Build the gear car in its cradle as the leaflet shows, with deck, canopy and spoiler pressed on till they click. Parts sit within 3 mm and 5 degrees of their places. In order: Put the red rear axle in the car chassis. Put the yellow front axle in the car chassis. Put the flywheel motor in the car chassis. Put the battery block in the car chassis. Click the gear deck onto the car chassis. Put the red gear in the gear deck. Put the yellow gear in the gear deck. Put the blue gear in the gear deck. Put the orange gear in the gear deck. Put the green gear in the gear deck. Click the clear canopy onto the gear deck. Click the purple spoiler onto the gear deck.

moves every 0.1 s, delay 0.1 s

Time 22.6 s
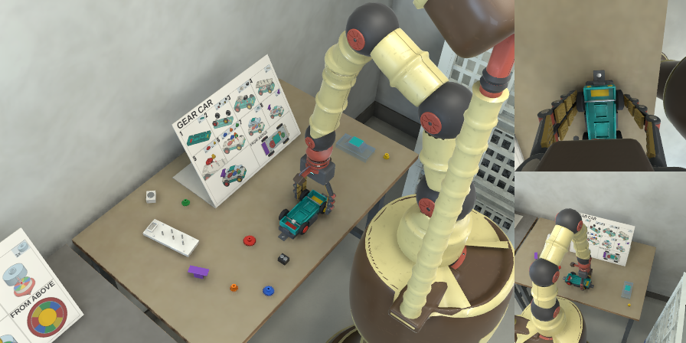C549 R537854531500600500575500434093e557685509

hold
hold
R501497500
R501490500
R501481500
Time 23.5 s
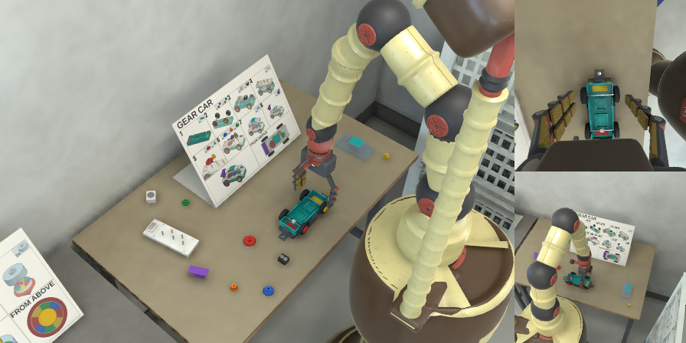C549 R537844531500600501575501434101e562678503

R472478497499486500500
R465487496499482500460
R462493495500480500463
R462495495500479500500
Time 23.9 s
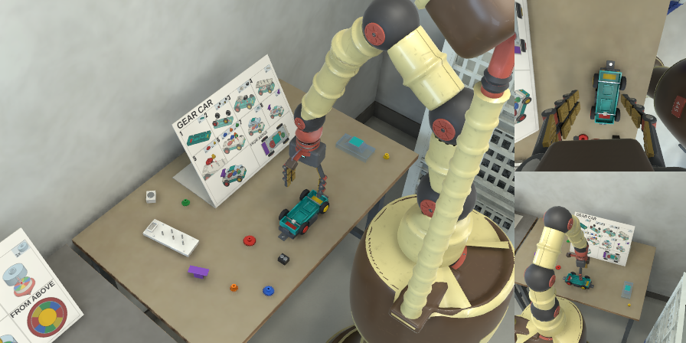C549 R527835530500600500586500449082e561673497

R462495496500480501500
R462495496499480501500
R462496496499480501500
R462497496500480501500
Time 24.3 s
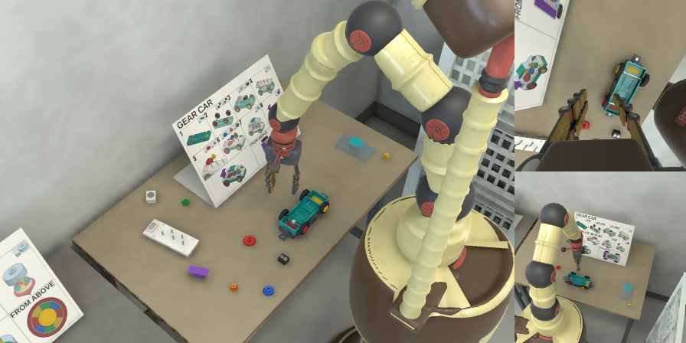C549 R512834529500600501596500472054e554675495

R463497495500480501500
R463497495500480501500
R463497496499480501500
R463498497499480501500
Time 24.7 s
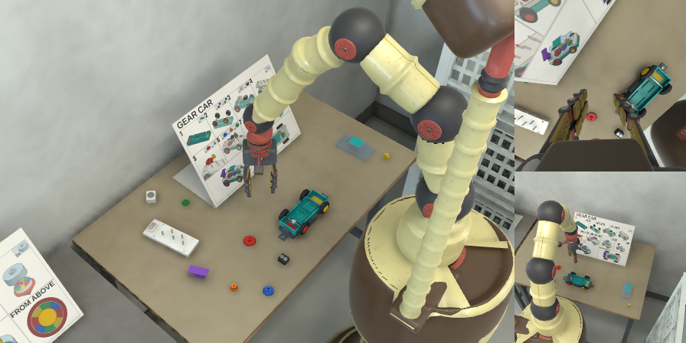C549 R494833527500600501600500504054e546678494

R463498497500480501500
R462497496500480501500
R462497496500480501500
R463497496500480501500
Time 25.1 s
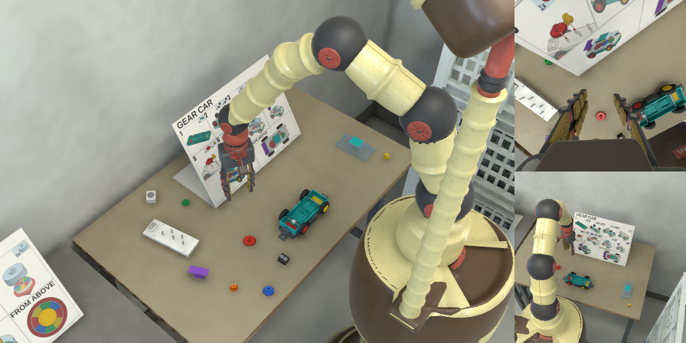C549 R480833526500600500596500529054e538683493

R463497496500480501500
R463497497500480501500
R463497498500480501500
R464498500500480501500
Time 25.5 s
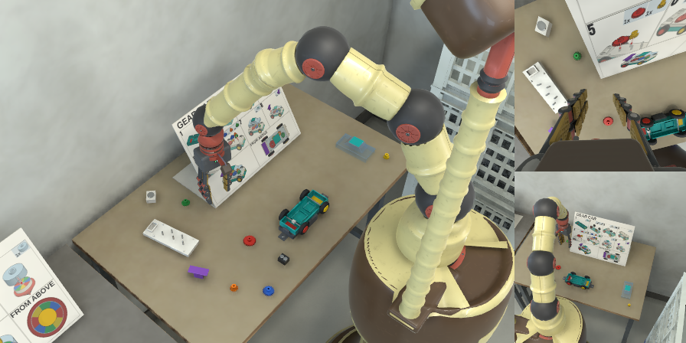C549 R462832525500600500581499558054e530688492

R465499502499480501500
R466499504499480501500
R467499506500480501500
R467500508500480501500
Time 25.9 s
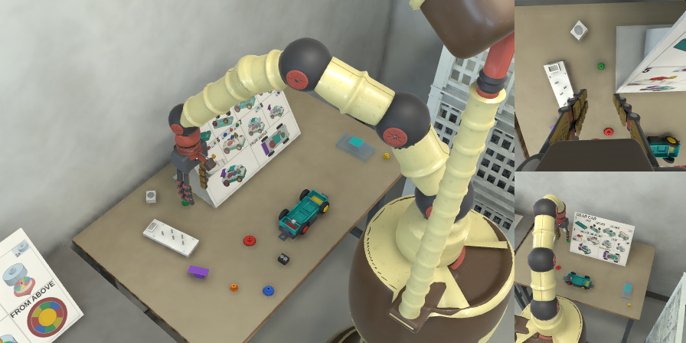C549 R449832525500600500564500577054e522696493

R468501511500480501500
R468502513500480501500
R469503514500480501500
R470504515500480501500
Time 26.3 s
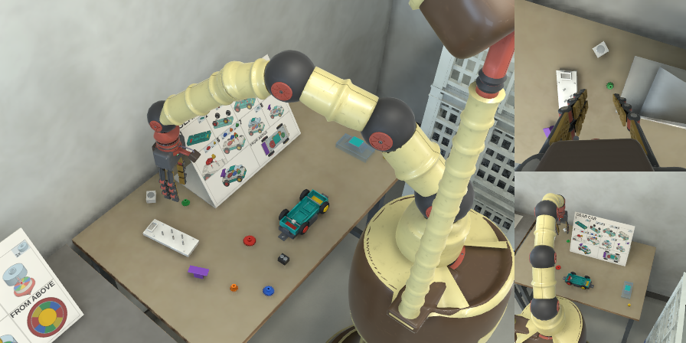C549 R433833530501600500537500593054e514705495

R471504516500480501500
R471505516501480501500
R471509516501481501500
R473513515500482501500
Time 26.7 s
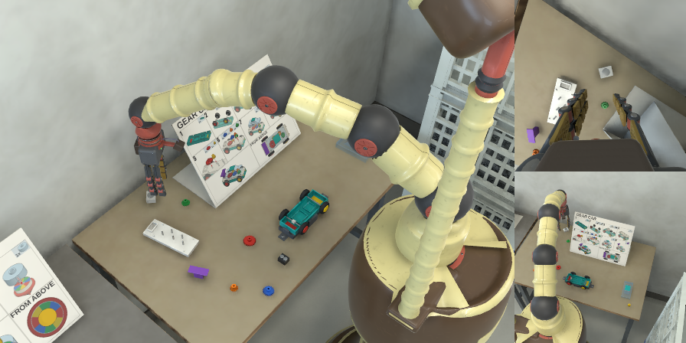C549 R421835536501600500509500600054e507719499

R482516511500487502500
R492517506500493502500
R499509501
hold
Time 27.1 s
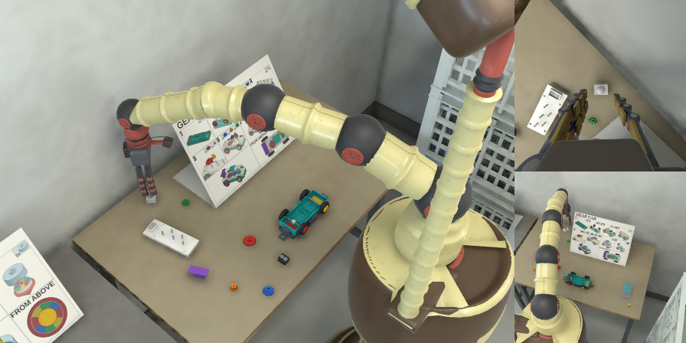C549 R412842541501600500490500599054e502733501

hold
R502499500
R501501501
R501508501500501500500
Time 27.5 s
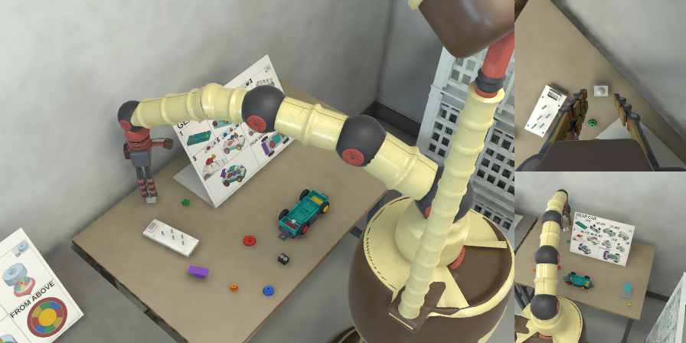C549 R412843541500600500489500599054e502733501

R500515501500503500500
R501519500
R501516500
R502513500
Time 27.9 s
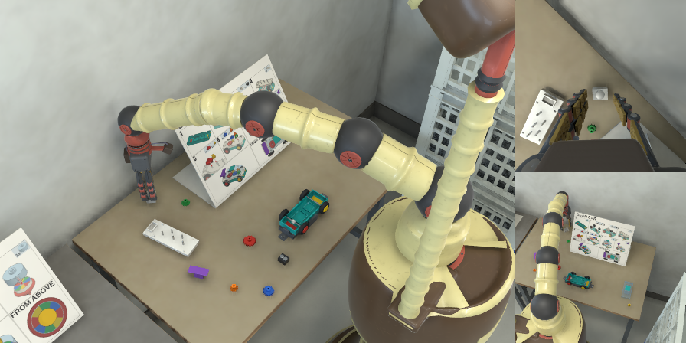C549 R411849541500600500492500600054e501739502

R502510500
R503506500
hold
hold
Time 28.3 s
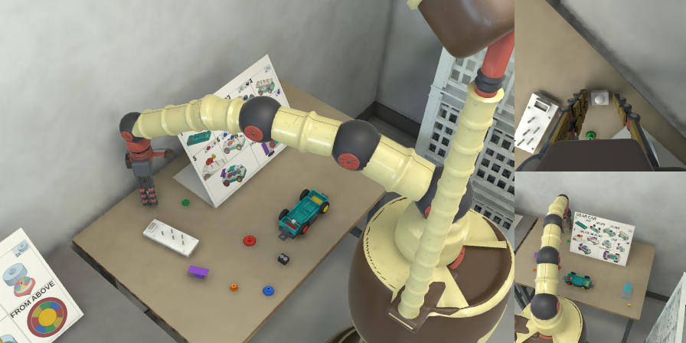C549 R411854541500600500492500600054e500742502

R502497499500500500470
hold
hold
R502498500
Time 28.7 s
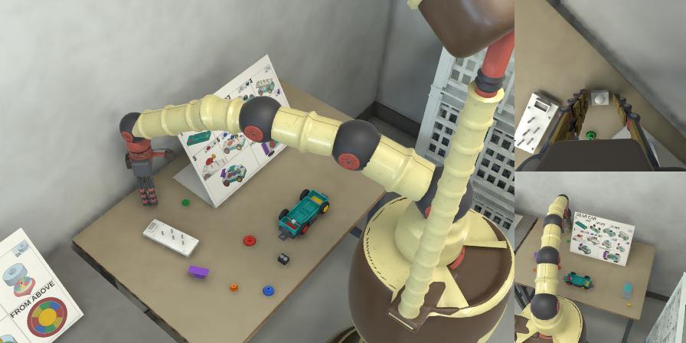C549 R411854541500600500492500600054e500742502

hold
R502498500
hold
hold
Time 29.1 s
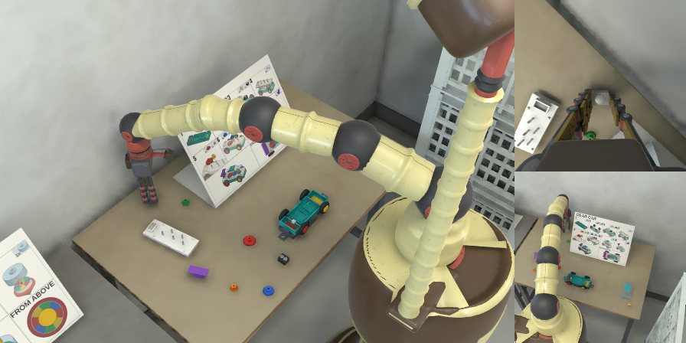C549 R411854541500600500492500600035e500742502

hold
hold
R502496500
R502489500
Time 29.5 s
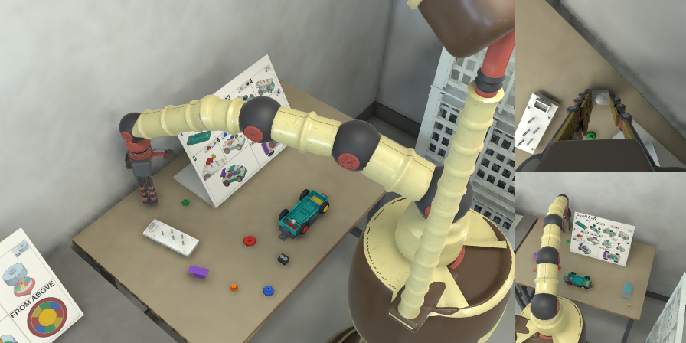C549 R411854541500600500492500600035e500742502

R503480499
R509469496500502501500
R518465491500505500500
R531467485500509500500
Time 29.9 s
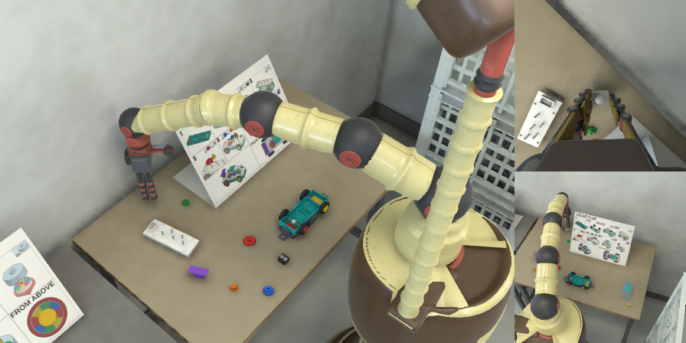C549 R412848541500600500493500600035e502736502

R544476480500511499500
R552485479500512499500
R554489480500511499500
R556494481499511499500
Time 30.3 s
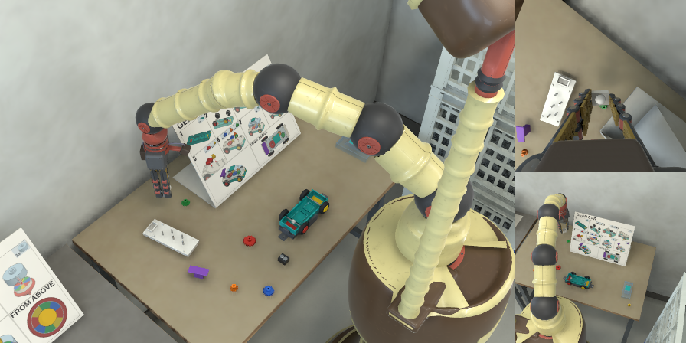C549 R427838533499600501507499600035e511712497

R556496482499511499500
R557498484499511499500
R557498486500511499500
R558498488500511498500
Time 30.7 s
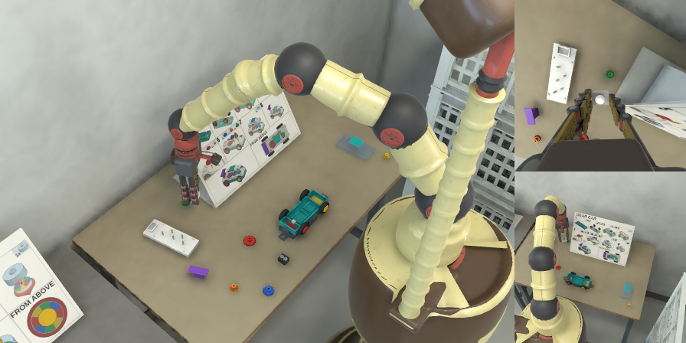C549 R447837526499600501520500598035e522697493

R558498490499511498500
R558498492499511499500
R558498493500511499500
R558498494500510499500
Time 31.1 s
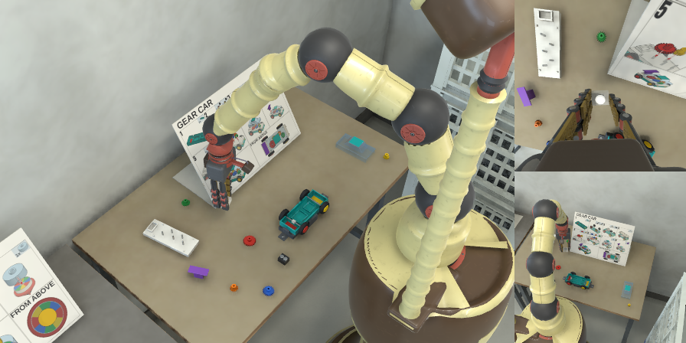C549 R473837521499600500537500593035e534687491

R558498495500510499500
R558498497500511499500
R558499498500511499500
R559501499500511499500
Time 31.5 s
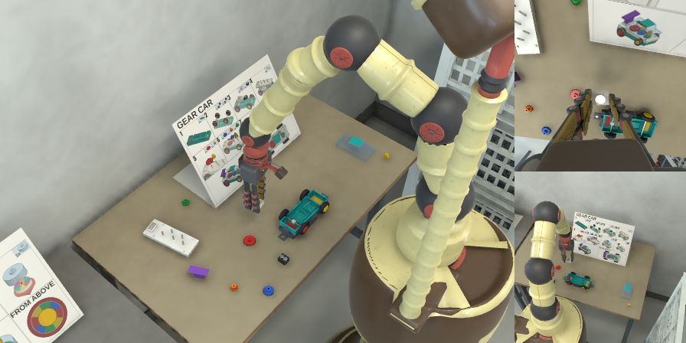C549 R493837519499600500549500587035e546679490

R557502500500510500500
R551507500500509499500
R542513500500507499500
R526518499500504499500
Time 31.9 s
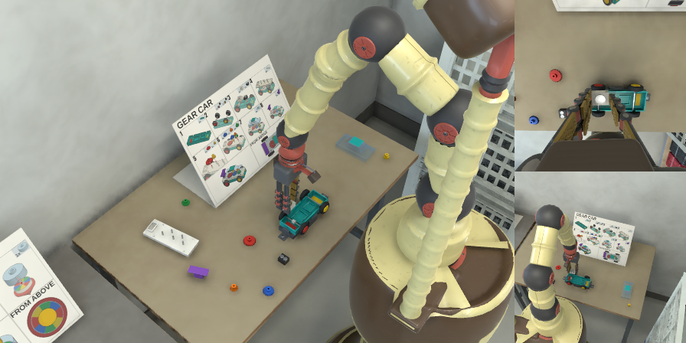C549 R516838518499600500561501579035e556675491

R511517500
R503511500
hold
hold
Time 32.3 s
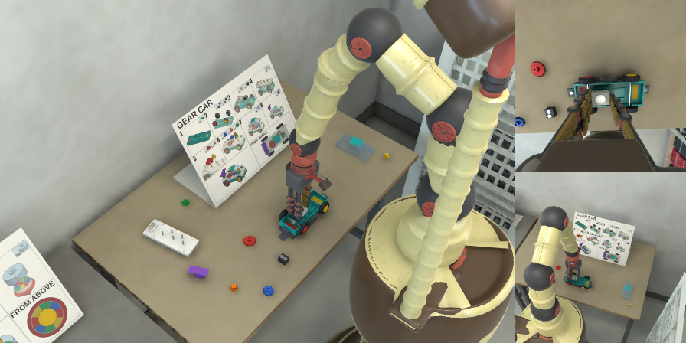C549 R525845518500600500565500576035e555679495

hold
R502498500500501500500
R501499500
R500502500
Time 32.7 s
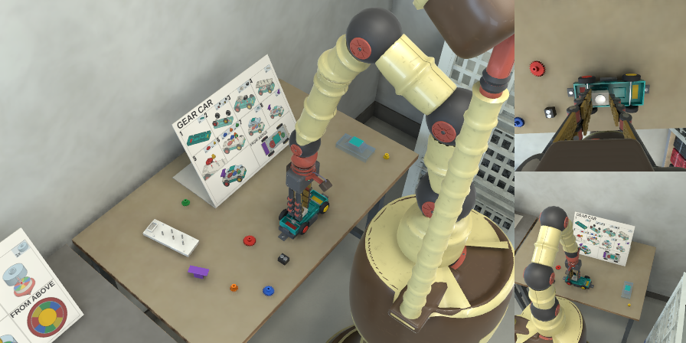C549 R525845518500600500566500575035e555679494

R500506499
R501508499
R501507499
R501503500
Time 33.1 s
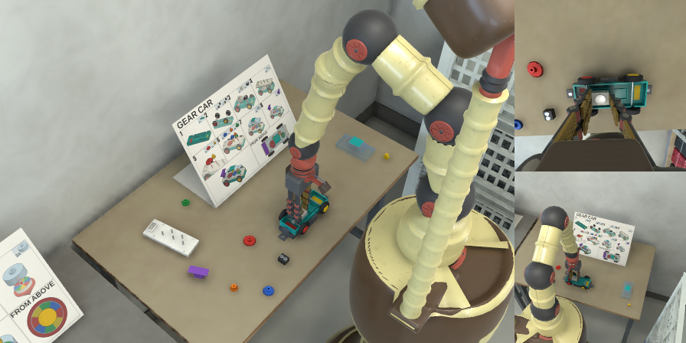C549 R525847518500600500566500575035e553681496

hold
hold
hold
hold
Re494500507
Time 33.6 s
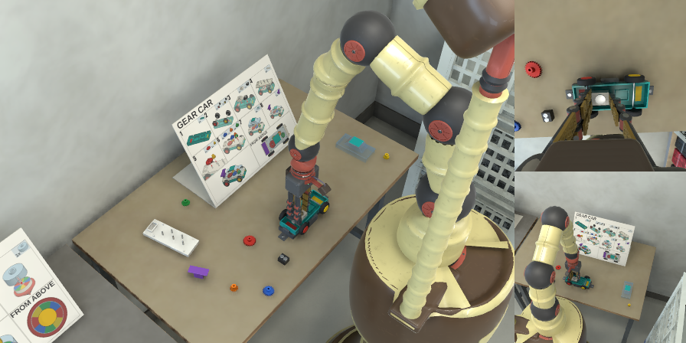C549 R525849517500600500566500575035e552681496

R502498501
hold
hold
hold
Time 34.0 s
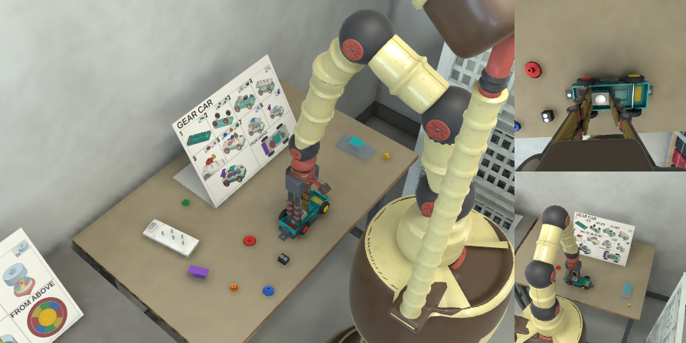C549 R525849518500600500566500575035e552681497

R501499500500500500510
R501499500500500500507
hold
hold
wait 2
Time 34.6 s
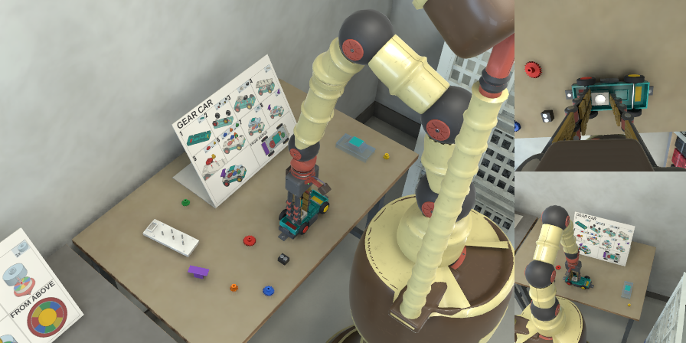C549 R525849518500600500566500575042e552681497

R501493500
R501484500
R500480498500504500500
R500483493500512500503
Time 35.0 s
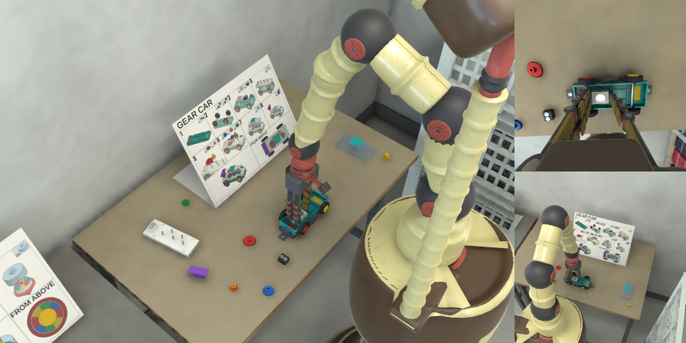C549 R525847518500600500566500575042e553679495

R498489489500518500500
R496493486500520500500
R495496485499520500500
R496497484499520500500
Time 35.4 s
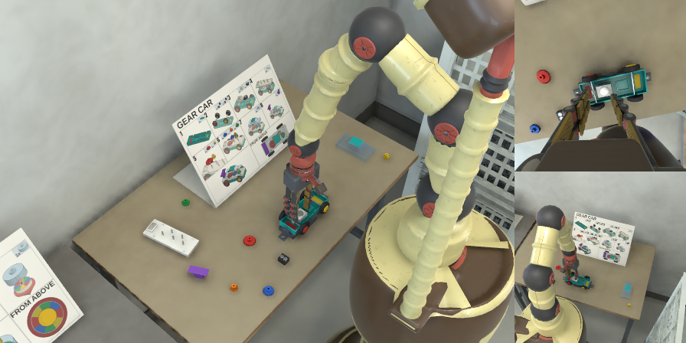C549 R524842514500600501580500559045e555676491

R496497484500521500500
R496497484500521500500
R496498484500520500500
R497499484500520500500
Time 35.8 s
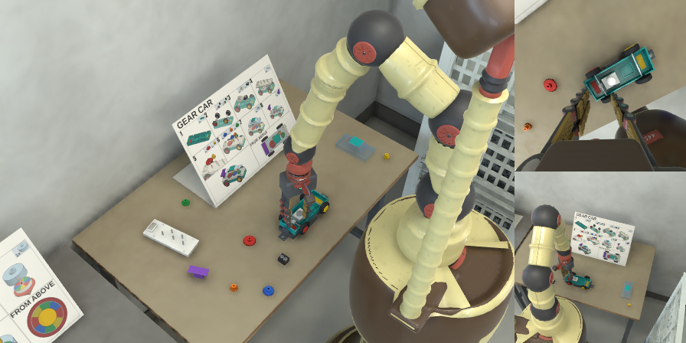C549 R521841507500600501594500534045e554675487

R496499484500520500500
R496499485499520501500
R496499485499520501500
R497499485500521500500
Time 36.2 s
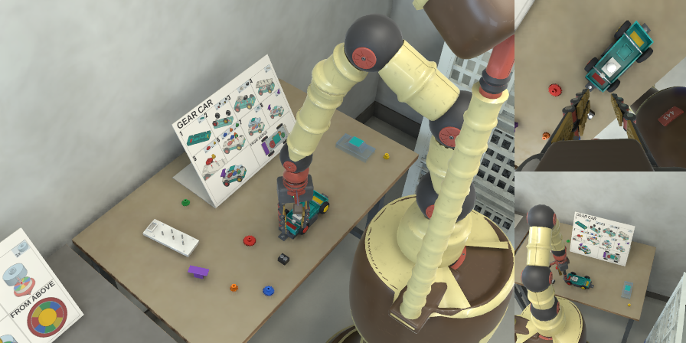C549 R519841501500600501600500506045e553675483

R496499484500521500500
R496499484500520500500
R496499484500520501500
R496500484500520501500
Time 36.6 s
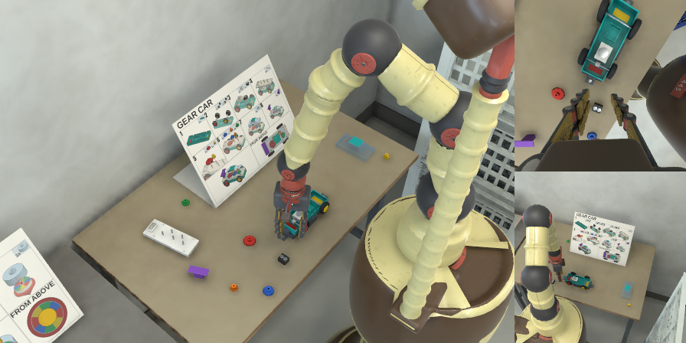C549 R517841494500600501597500476045e551675479

R496500484499521500500
R496501485499520500500
R496502486500518500500
R497505487500515500500
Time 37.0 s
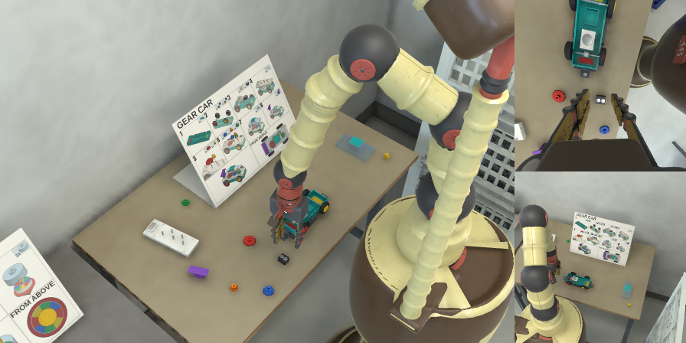C549 R514842488500600500586500450045e549675476

R499505491500511500500e489505497
R501502496
hold
R501498500
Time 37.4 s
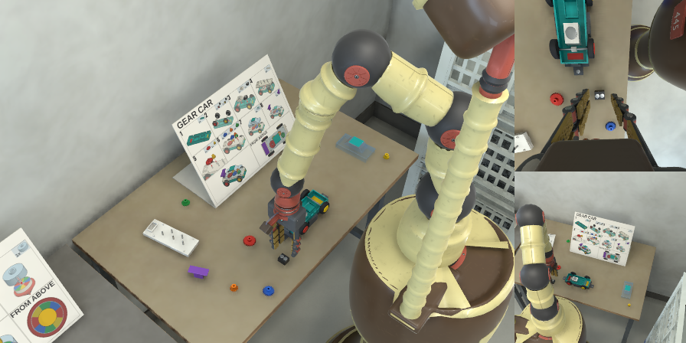C549 R513844484501600501577500437045e546676474

hold
R499503499
R497510497500500501500
R496516496
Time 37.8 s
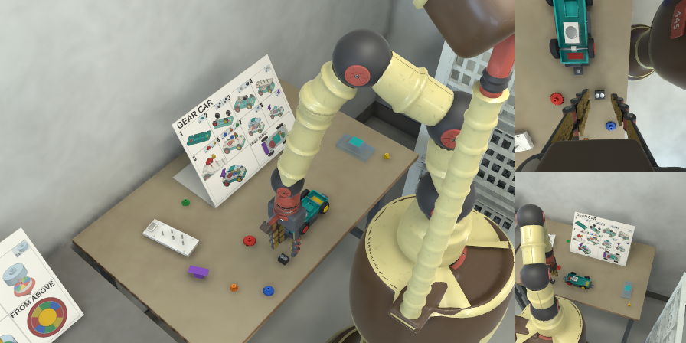C549 R513845484500600500577500437045e546677474

R498518498
R500516500
R502513500
R502508500
